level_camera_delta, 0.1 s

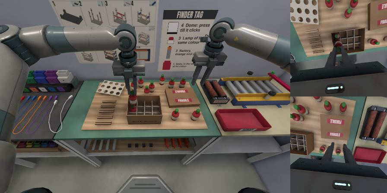R 288 402 465, 0 100 -1, 100 0 0, 38. L -65 403 395, 0 100 1, 100 0 1, 20. Base. Head 0 48. Camera 613, 0 74 67, 100 0 0

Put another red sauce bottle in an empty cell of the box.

R500500500500500500500 L494502457499500500494 B500500500
